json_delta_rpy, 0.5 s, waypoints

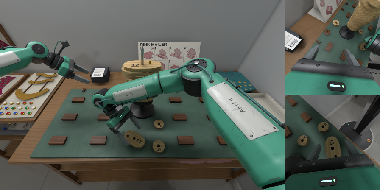R 425 47 871, -39 -58 -71, -83 55 1, 82. L 661 288 1019, 23 -67 -71, -93 -37 5, 89. Base. Head 0 44. Camera 138 3 1396, 72 0 -70, 0 -100 0

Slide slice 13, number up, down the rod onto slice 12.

{"right": {"position": {"x": 5.4, "y": -1.4, "z": -42.9}}, "left": {"position": {"x": 0.3, "y": -0.4, "z": -0.1}}, "head": {"pan": 0.1, "tilt": 0.1}}
